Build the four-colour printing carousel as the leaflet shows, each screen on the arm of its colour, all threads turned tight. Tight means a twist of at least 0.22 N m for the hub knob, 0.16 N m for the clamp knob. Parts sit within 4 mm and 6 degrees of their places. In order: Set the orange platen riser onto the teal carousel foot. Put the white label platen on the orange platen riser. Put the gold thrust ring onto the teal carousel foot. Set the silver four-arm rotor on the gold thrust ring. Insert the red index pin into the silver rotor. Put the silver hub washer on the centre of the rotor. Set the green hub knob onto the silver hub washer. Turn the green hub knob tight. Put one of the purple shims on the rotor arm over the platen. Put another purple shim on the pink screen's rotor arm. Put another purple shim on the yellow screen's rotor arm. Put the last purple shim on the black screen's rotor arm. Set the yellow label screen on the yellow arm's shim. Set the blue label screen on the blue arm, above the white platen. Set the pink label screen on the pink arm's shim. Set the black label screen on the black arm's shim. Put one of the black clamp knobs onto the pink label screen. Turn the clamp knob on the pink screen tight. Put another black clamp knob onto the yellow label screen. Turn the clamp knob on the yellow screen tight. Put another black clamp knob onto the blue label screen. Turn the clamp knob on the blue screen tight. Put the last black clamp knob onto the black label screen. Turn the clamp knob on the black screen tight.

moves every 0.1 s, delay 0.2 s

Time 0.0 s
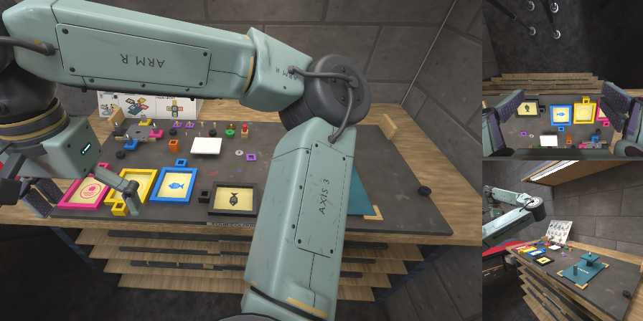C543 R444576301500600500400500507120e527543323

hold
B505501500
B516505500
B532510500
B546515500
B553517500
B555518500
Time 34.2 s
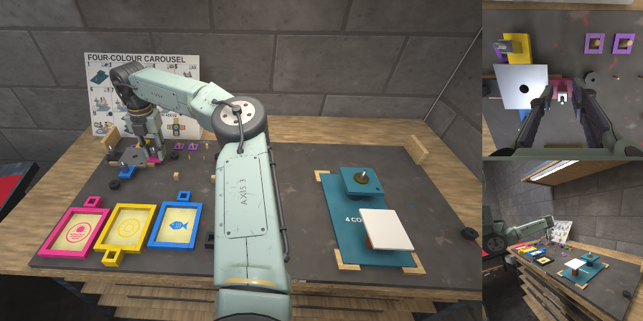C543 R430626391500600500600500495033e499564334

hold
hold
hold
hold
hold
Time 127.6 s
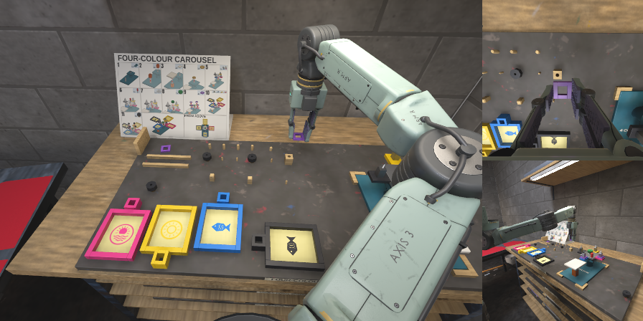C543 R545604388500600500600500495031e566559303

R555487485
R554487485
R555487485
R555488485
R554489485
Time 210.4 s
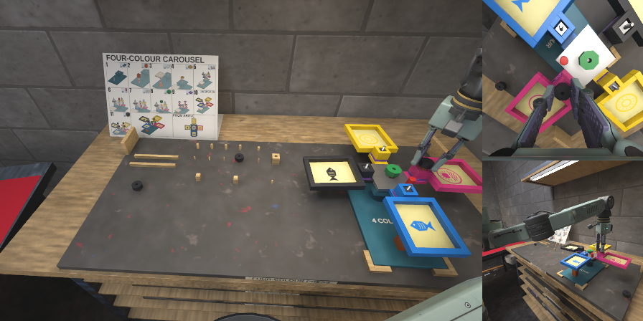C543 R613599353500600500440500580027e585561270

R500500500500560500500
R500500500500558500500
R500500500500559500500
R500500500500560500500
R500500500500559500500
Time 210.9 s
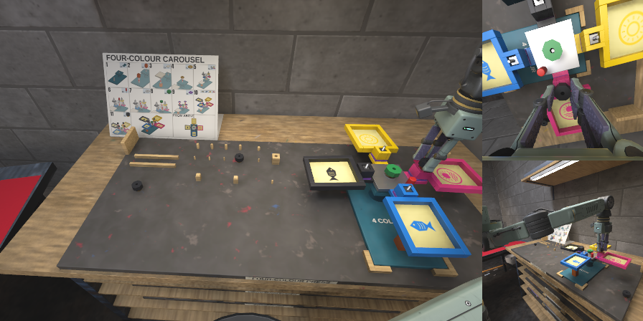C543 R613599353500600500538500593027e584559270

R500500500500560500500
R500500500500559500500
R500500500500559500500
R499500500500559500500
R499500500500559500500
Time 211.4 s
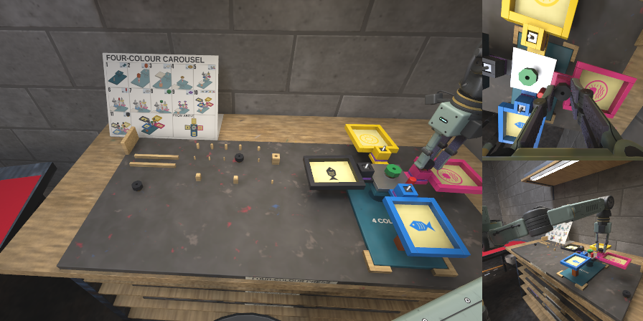C543 R613599353500600500599500513027e584557270

R499500500500559500500
R499500500500560500500
R499500500500559500500
R499500500500559500500
R499500501500558500500e499499500
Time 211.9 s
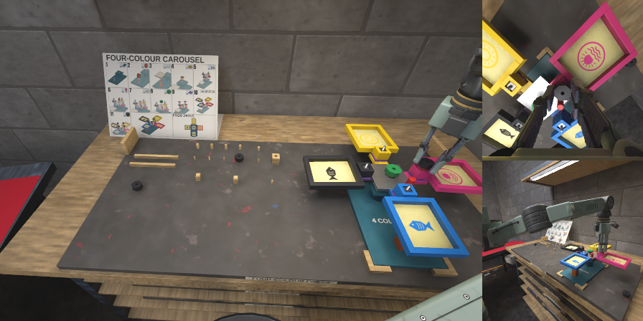C543 R613599353500600500561500420027e583554269

R499500501500560500500
R499500501500559500500
R499500501500559500500
R499500501500558500500
R499500500500559500500
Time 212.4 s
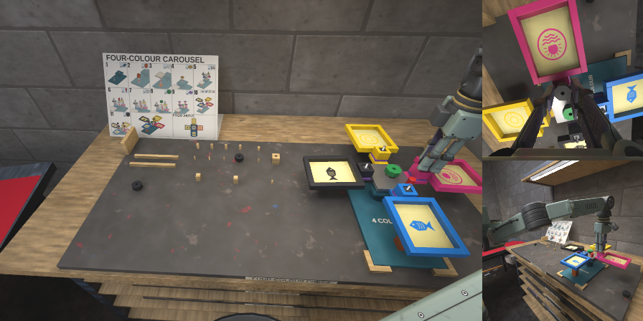C543 R613599353500600500461500408027e582552269

R499500500500559500500
R499500500500555500500
R499500500500536500500
R499500501500514500500
hold
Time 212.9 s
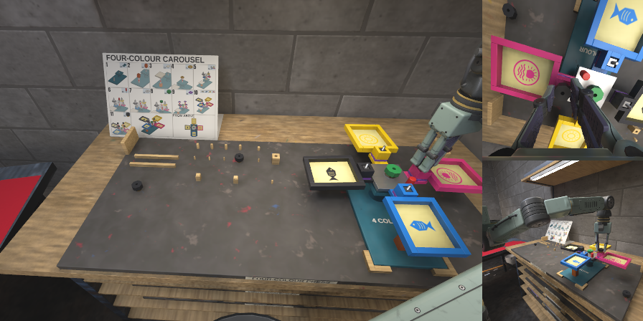C543 R613599353500600500402500483027e580548269

hold
hold
R500500500500498500510
R500500500500493500508
R499500500500475500500
R500500500500457500500
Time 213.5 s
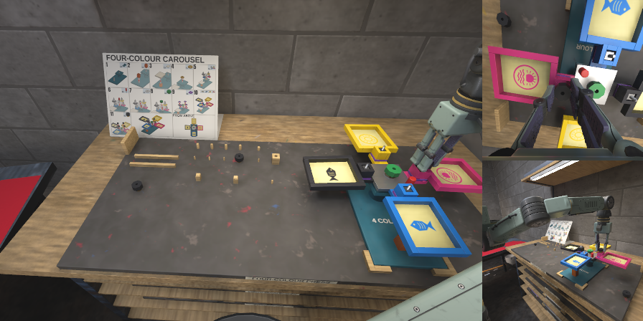C543 R613599353500600500401500487027e580548269

R501500500500447501500
R501500500500444500500
R500500500500445500500
R500500500500445500500
R500500500500446500500
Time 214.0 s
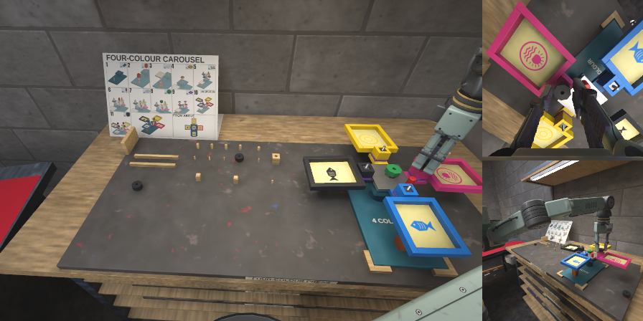C543 R613599353500600500433500426035e581550269

R500500500500445500500
R500500500500444500500
R500500500500445500500
R500500500500446500500
R500500500500446500500
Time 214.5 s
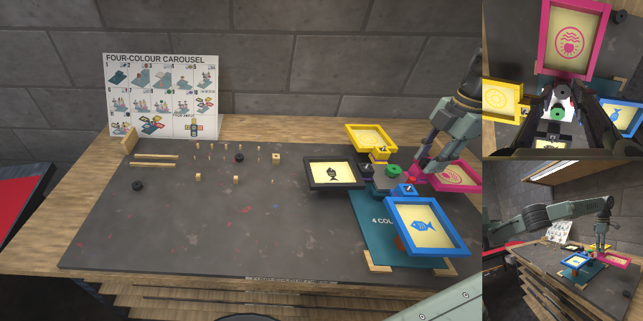C543 R613599353500600500524500403035e582553269

R500500500500445500500
R500500500500444500500
R500500500500445500500
R500501500500444500500
R500500500500445500500
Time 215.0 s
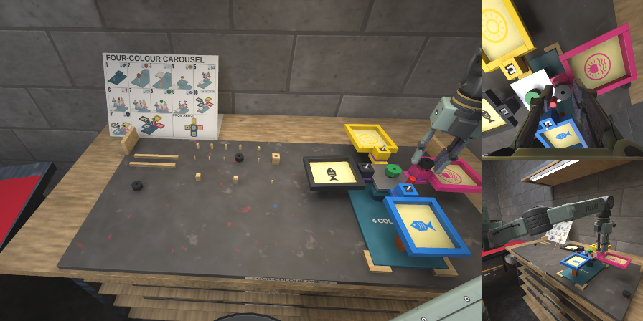C543 R613599353500600500593500464035e583556270

R500500500500445500500
R500500500500444500500
R500500500500445500500
R500500500500445500500
R500500500500445500500
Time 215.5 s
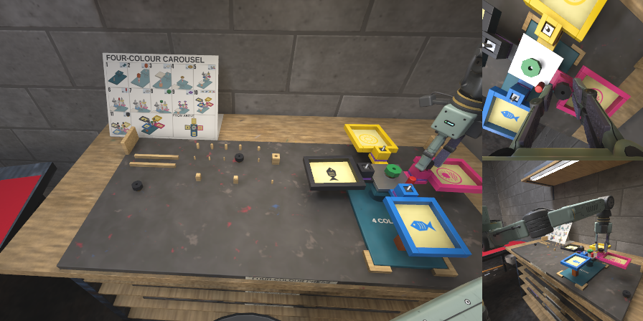C543 R613599353500600500581500558035e584558270

R500500500500445500500
R500500500500444500500
R500500500500445500500
R500500500500445500500
R500500500500445500500
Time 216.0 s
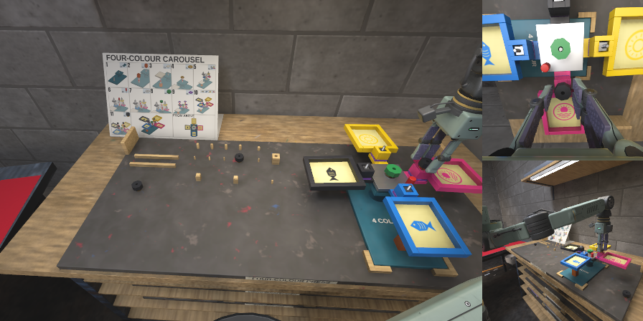C543 R613599353500600500498500600035e584560270

R500500500500448500465
R500501500500464500500
R500501500500487500500
R500501500500519500500
R500501500500544500500
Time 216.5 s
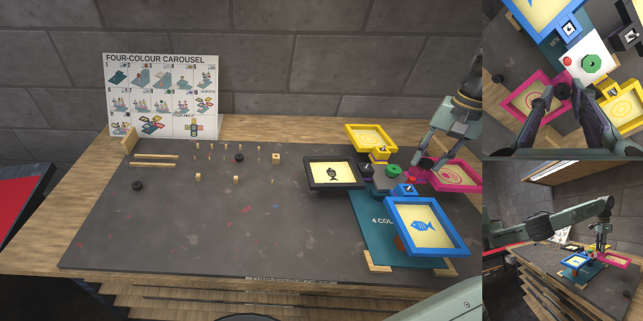C543 R613599353500600500422500563028e585561270

R500501500500556500500
R500501500500559500500
R500501500500559500500
R500501500500559500500
R500501500499560500500
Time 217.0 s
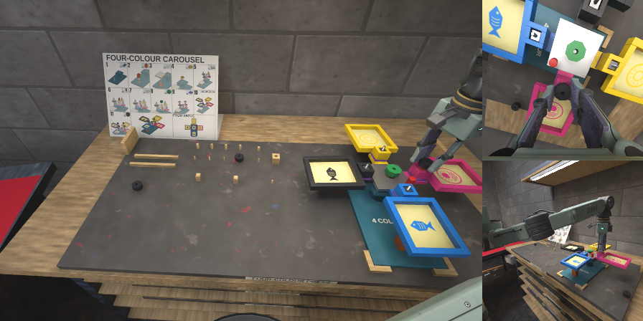C543 R613599353500600500480500598027e584560270

R500500500499560500500
R500500500500560500500
R500500500500558500500
R500500500500559500500
R499500500500560500500
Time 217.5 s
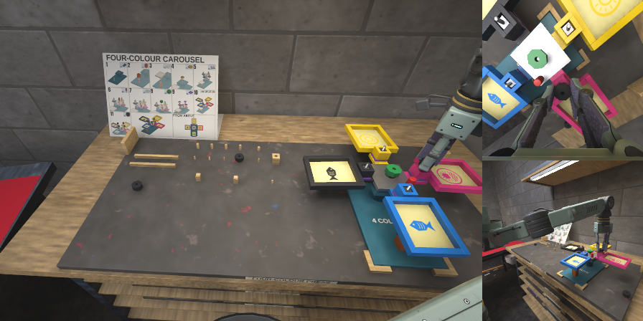C543 R613599353500600500574500567027e584558270

R499500500500559500500
R499500500500559500500
R499500500500559500500
R499500500500560500500
R499500501500560500500
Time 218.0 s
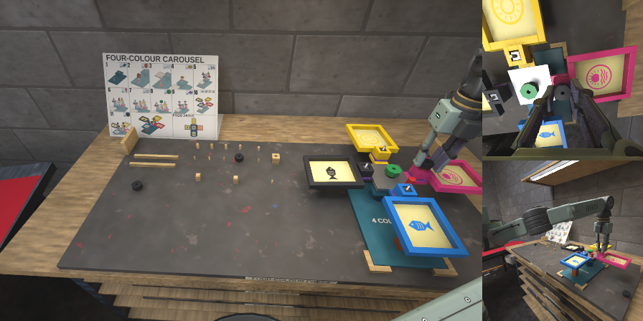C543 R613599353500600500595500469027e583556269

R499500501500559500500
R499500501500558500500e499498500
R499500501500559500500
R499500501500560500500
R499500501500559500500
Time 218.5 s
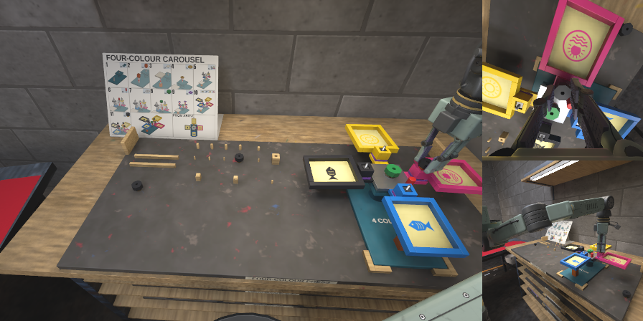C543 R613600353500600500521500402027e582553269

R499500501500558500500
R499500501500559500500
R499500501500558500500
R499500501500555500500
R499500500500536500500
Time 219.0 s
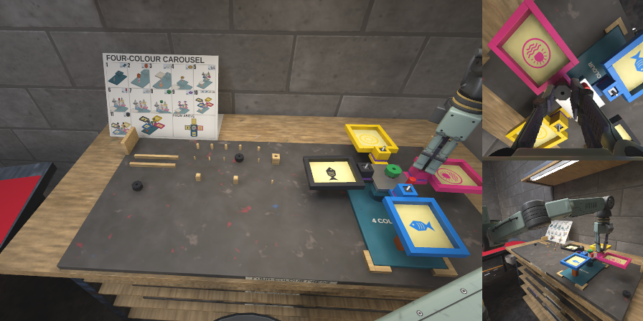C543 R613600353500600500425500433027e581550269

hold
R499500500500503500500
hold
hold
R499500500500498500510
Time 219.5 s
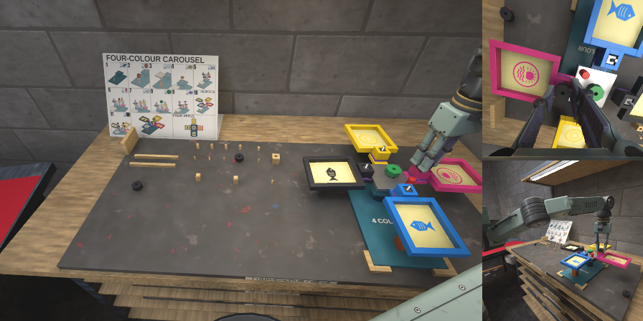C543 R613600353500600500402500480027e580548269

R499500500500493500508
R500500500500475500500
R501500500500456500500
R501500500500447500500
R500500500500445500500
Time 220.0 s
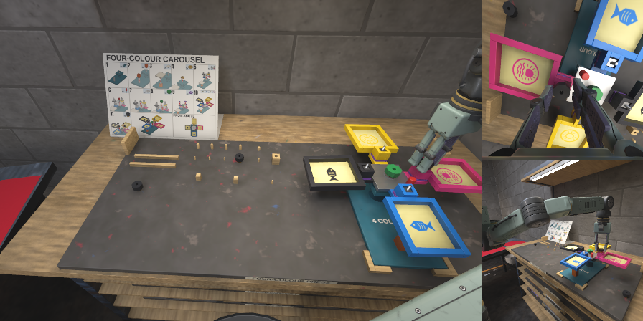C543 R613600353500600500406500466035e581549269

R500500500500444500500
R500501500500446500500
R500500500500445500500
R500500500500444500500
R500500500500445500500
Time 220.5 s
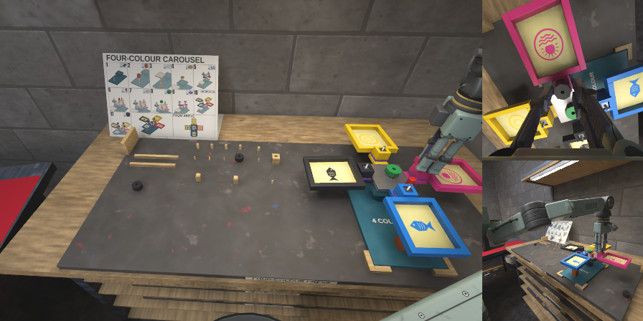C543 R613600353500600500473500404035e582552269

R500500500500445500500
R500500500500444500500
R500500500500445500500
R500501500500445500500
R500500500500445500500
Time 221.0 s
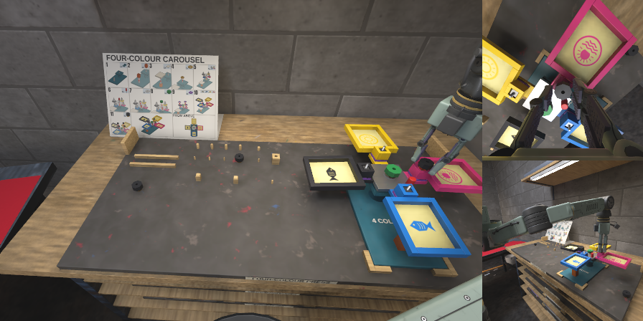C543 R613600353500600500565500424035e583555269

R500500500500445500500
R500500500500446500500
R500500500500445500500
R500500500500445500500
R500500500500444500500
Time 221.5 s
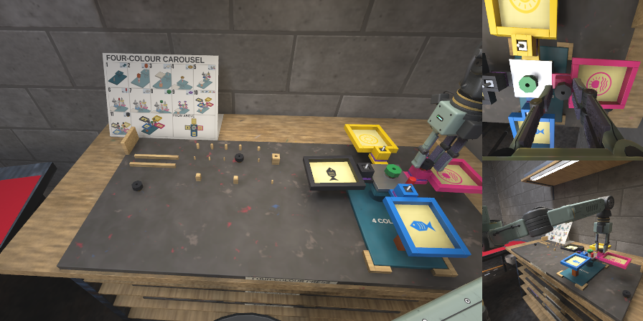C543 R613600353500600500599500511035e584557270

R500500500500444500500
R500500500500445500500
R500500500500445500500
R500500500500445500500
R500500500500444500500
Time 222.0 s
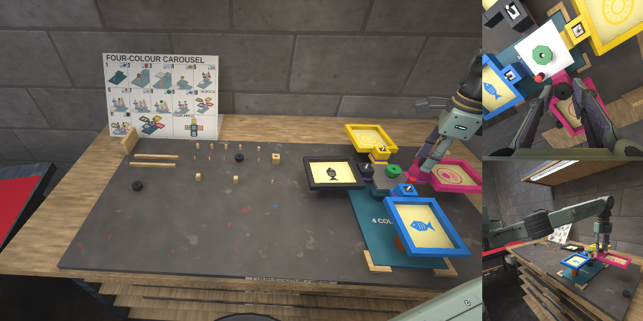C543 R613600353500600500546500589035e584559270

R500500500500445500500
R500500500500445500500
R500500500500445500500
R500500500500448500465
R500501500500465500500
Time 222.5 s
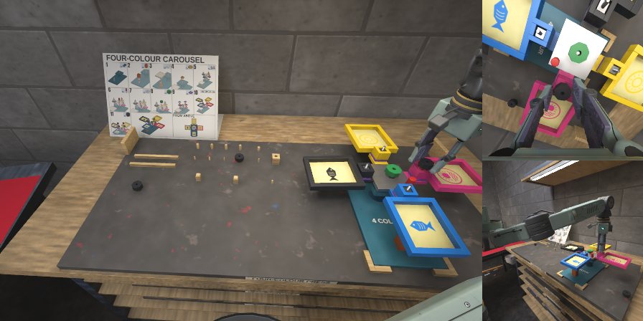C543 R613600353500600500453500588035e585561270

R500501500500488500500
R500501500500518500500
R500500500500542500500
R500500500500554500500
R500500500500558500500
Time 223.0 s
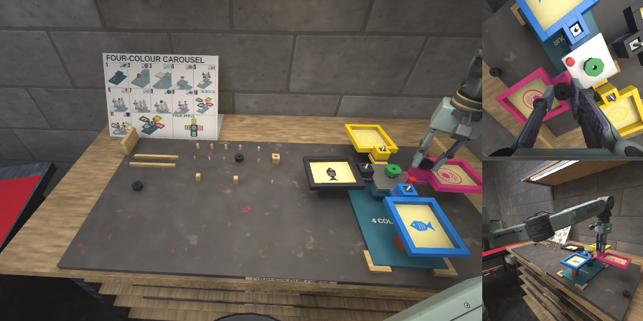C543 R613600353500600500422500563027e585561270

R500500500500558500500
R500500500500558500500
R500500500500557500500
R500500500500556500500
R500500500500557500500
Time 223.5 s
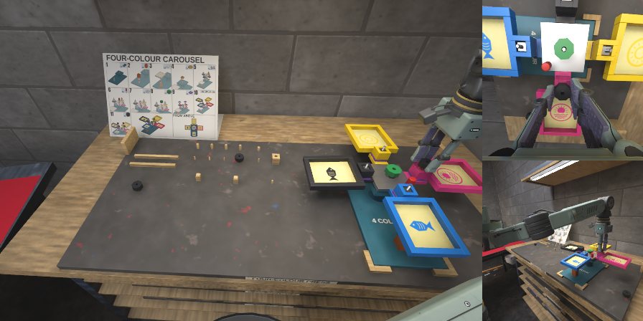C543 R613600353500600500510500600027e584560270

R500500500500557500500
R500500500500558500500
R500500500500557500500
R500500500500556500500
R500500500500557500500
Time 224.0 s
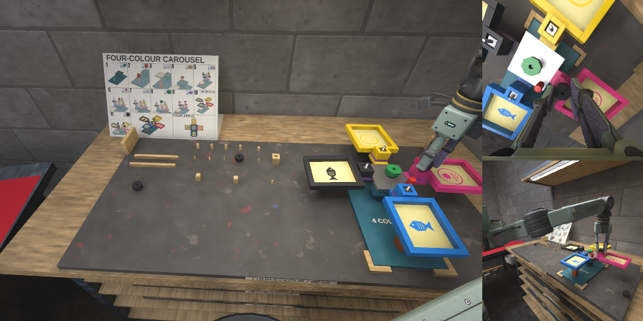C543 R613600353500600500589500545027e584558270

R499500500500556500500e500500500
R499500500500557500500
R499500500500556500500
R499500500500553500500
R499500501500535500500
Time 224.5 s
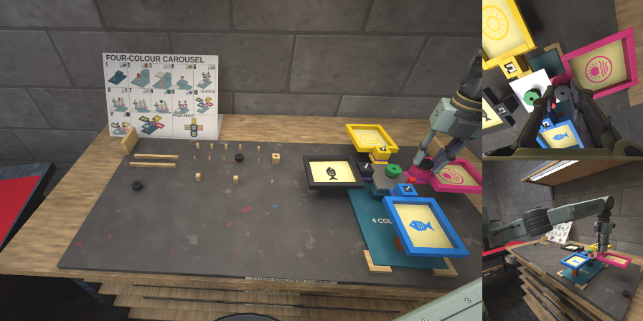C543 R613600353500600500586500449027e583556269

hold
R499500502
hold
R499500502501501500510
R499500502501501500509
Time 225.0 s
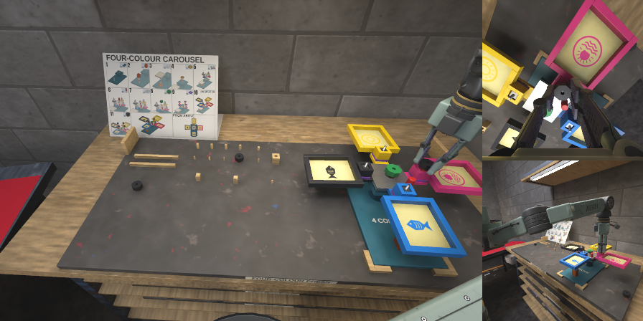C543 R613600353500600499551499414027e583555269

hold
hold
R500499500
R500491500
R496482500500499500500
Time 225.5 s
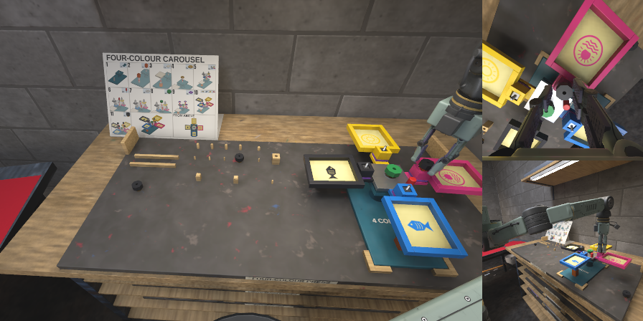C543 R613600353500600500551500414036e583555269

R482477501500493500500
R465478502500487500500
R452485502499483500500
R446493502499481500500
R443500502500480501500
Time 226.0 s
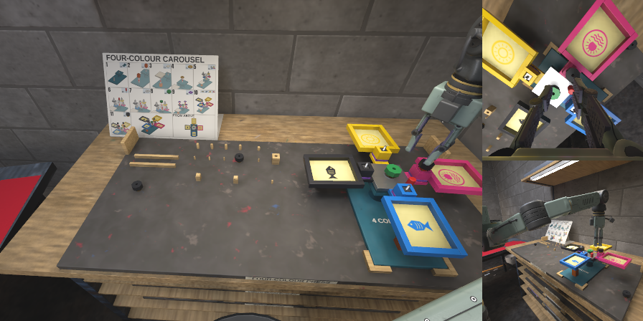C543 R603591354500600500561500421036e582551268

R442503503500480501500
R442505503500480501500
R442505503500481501500
R442505503500481501500
R442506503499481501500
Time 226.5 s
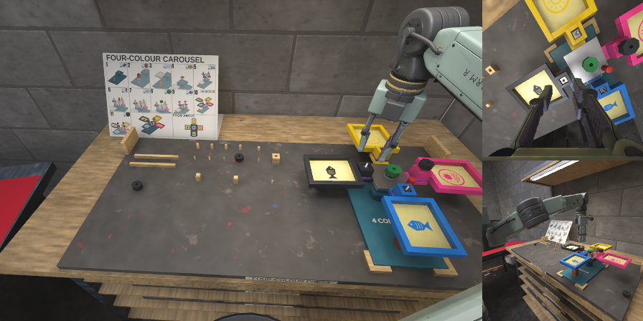C543 R574591355501600500584500446036e581548266

R442508503499480501500
R443508503500480501500
R443508502500480500500
R443508502500481500503
R442509503500481501500
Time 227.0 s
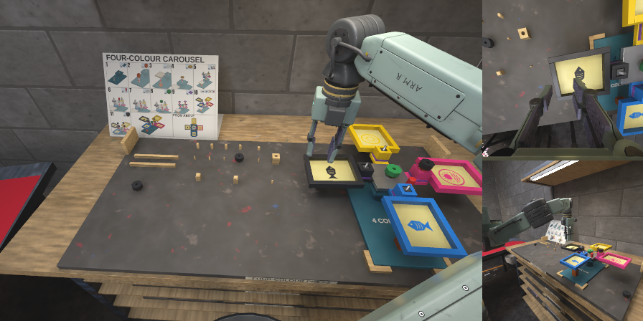C543 R544594356500600500598500478036e579549273

R443510503500481501500
R444510503500481501500
R444511503500481501500
R444511502500480501500
R444511502500480500500
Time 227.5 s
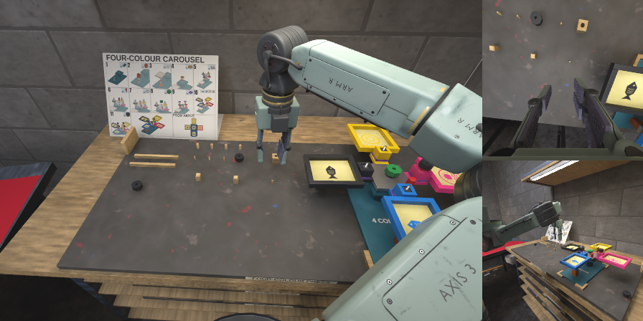C543 R515599358500600500599500513039e573549287

R444510503500481500500
R444510503500481501500
R443510503500481501500
R444510502500481501500
R442510502501480500500
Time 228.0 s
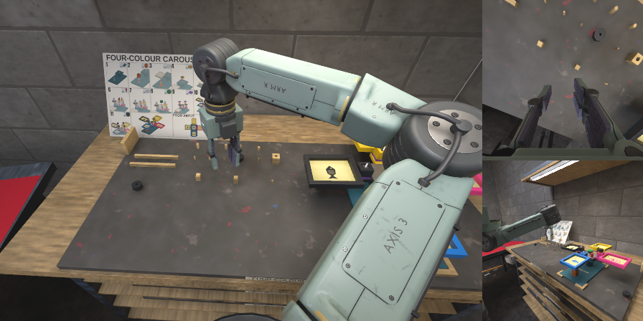C543 R486605359500600499589500546039e560551305

R443511503501480500500
R444511503500481501500
R443511502500481501500
R443511502500481501500
R444511503501481500503
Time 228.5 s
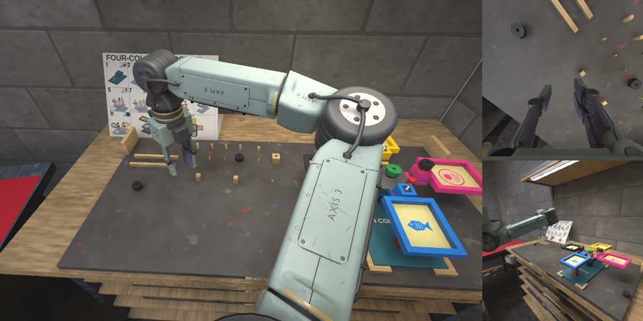C543 R456611360500600499568500574039e540554321

R445513503501481500500
R447517502501481501500
R458523502500484501500
R472525502500489501500
R487516501501495501500
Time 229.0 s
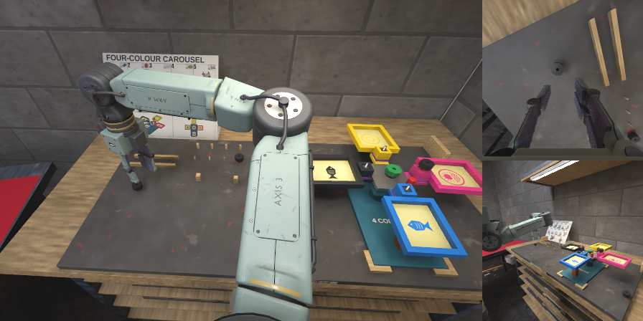C543 R428618361500600500539500592042e516559331

R496506501501498501500
hold
R501500500500500500500
R500502500
R500508500
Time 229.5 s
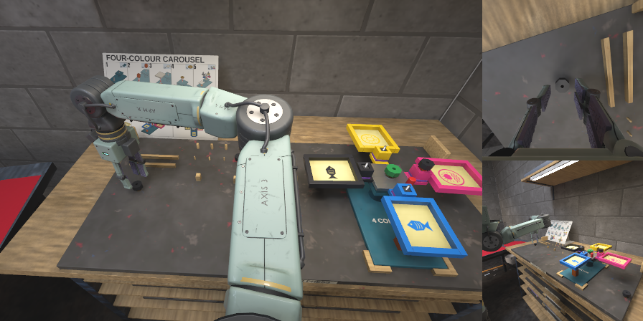C543 R423623362500600500532500595042e509563333

R500515500500499500500
R500516500
R500512500e500510502
R500506500
R500503500
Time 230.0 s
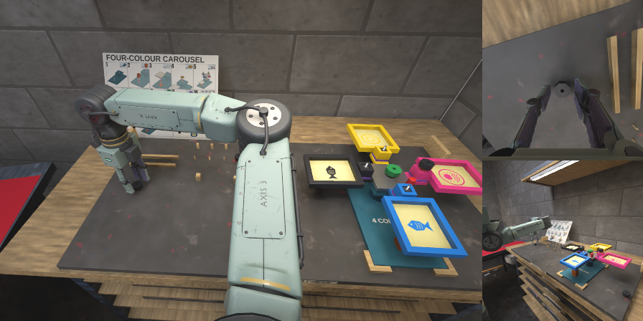C543 R423629362500600500531500595042e509566334

hold
R500500500500500500460
R500500500500500500460
R500500500500500500460
hold
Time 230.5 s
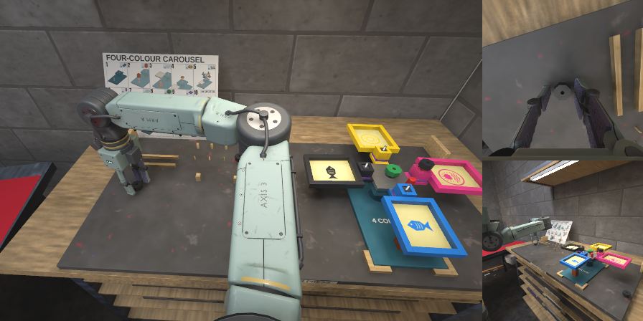C543 R423630362500600500531500595039e509568334

hold
hold
hold
hold
hold
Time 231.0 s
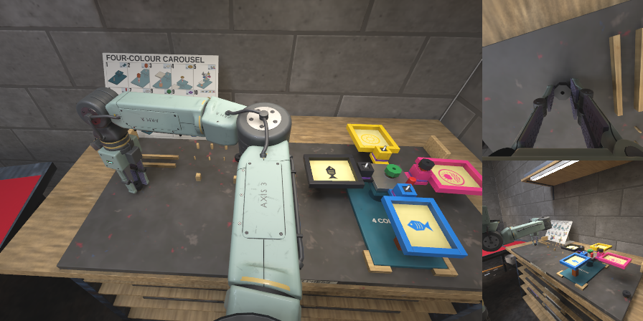C543 R423630362500600500531500595027e509567334

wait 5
R501489501
R506478501500499500500
R522472502500496500500
R540474502500492500500
R553479503500490500500
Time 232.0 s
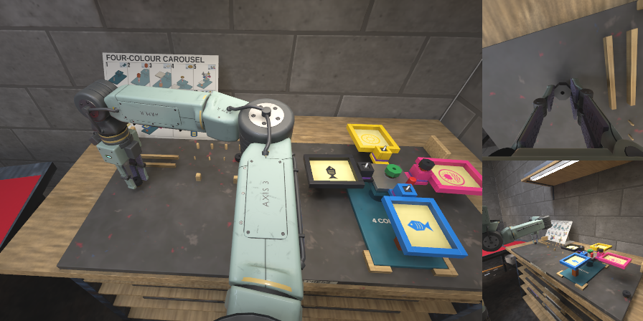C543 R425624362500600500530500595027e510565334

R558483503499490500500
R557486502499490499500
R559486503499490499500
R558487503499490499500
R557487503499490500500
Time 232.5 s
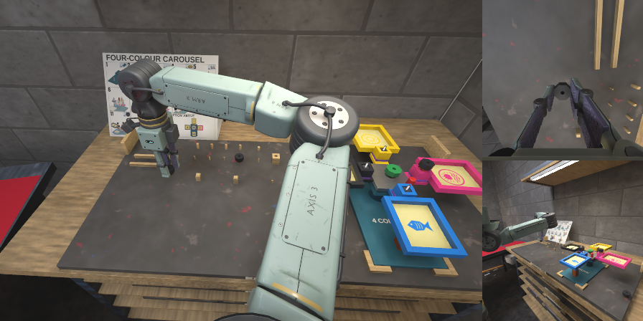C543 R452614363500600501513500599027e532561327

R557486503500490500500
R558486503500490499500
R557486504500490499500
R557487504500490499500
R557486503500490500500
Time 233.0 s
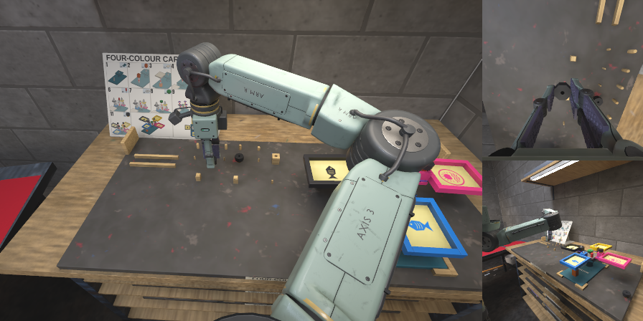C543 R482607365500600500496500600027e554560315

R559486503499490499500e525490470
R556487503499490499500e521488471
R558486504500490499500e519492473
R557486504500490500500
R558487504500490500500
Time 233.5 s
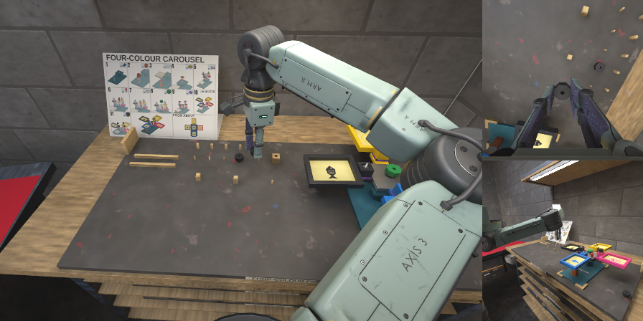C543 R511600366500600500478500597027e568557300

R558489503500490500500e512489476
R558490503500490499500e509486477
R559491503500490499500
R558493503500490500500
R558494504500490500500
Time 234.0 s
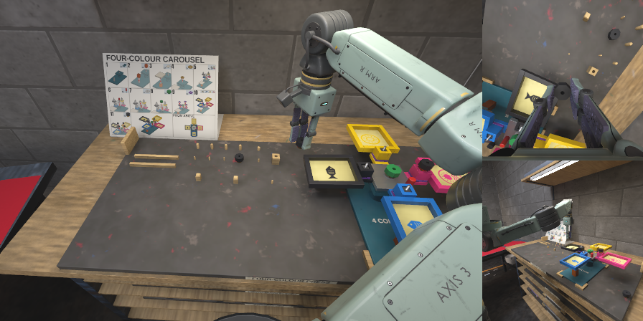C543 R541594368500600500461500592027e575555288

R559493504500490499500
R558494503500490499500
R559494503501490499500
R558497503501490499500
R556500503500490499500
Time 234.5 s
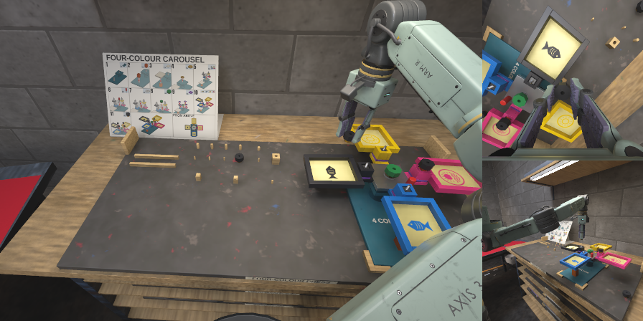C543 R572591370499600499445500584027e578556284

R547508503500492499500
R534514503500494499500
R519512502
R507505502500498499500
hold
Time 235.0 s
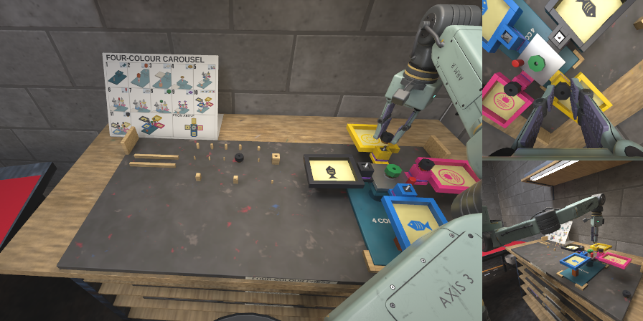C543 R596593371499600500434500575027e577558286

hold
hold
hold
R500503499
R501506499
R502509499
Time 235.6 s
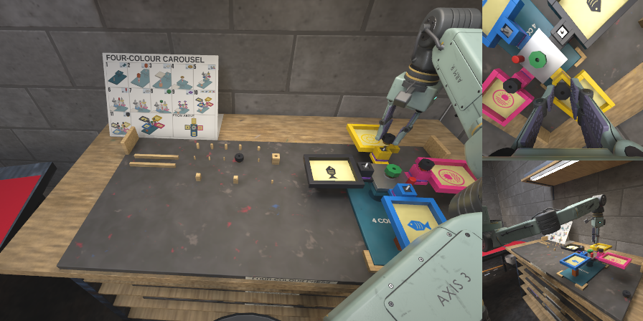C543 R596594371500600500433500575027e577558287

R501509500
R500509500
R499508500
R499505500
R499503500
